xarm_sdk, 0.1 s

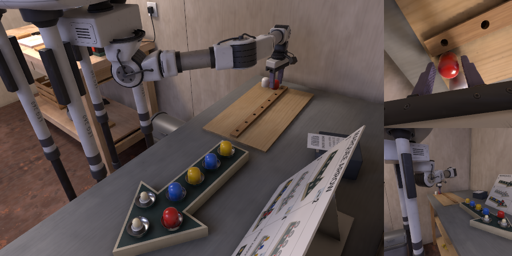R 608 523 35, 0 0 -100, -37 -93 0, 47. Base. Camera 831 -654 597, -42 72 -56, 89 46 -7
arm.set_servo_cartesian([608.3, 523.0, 35.0, -179.8, 0.1, -21.8])
arm.set_gripper_position(364)
base.move(0.0, 0.0, 0.0)

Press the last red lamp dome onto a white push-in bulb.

arm.set_servo_cartesian([608.6, 522.6, 35.0, -179.8, 0.1, -21.8])
arm.set_gripper_position(55)
